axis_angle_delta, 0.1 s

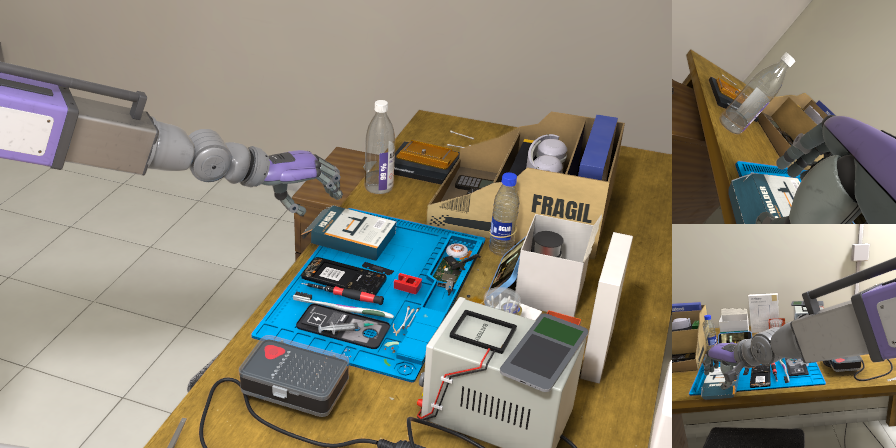R 467 -589 68, 23 -37 -90, 53 -73 44, 46, tips 15 16 122, 21 77 123, 4 78 123, -12 80 119, -27 81 106. Camera -850 -868 881, 83 15 -54, 18 -98 0

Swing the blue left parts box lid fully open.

position: 0.0 0.0 0.0; rotation: 0.20 0.66 -0.73 0.3; gripper: 4.7; thumb: 0.0 0.0 0.0; index: 0.0 0.1 0.0; middle: 0.0 0.1 0.0; ring: 0.0 0.0 0.0; little: 0.0 -0.2 0.1
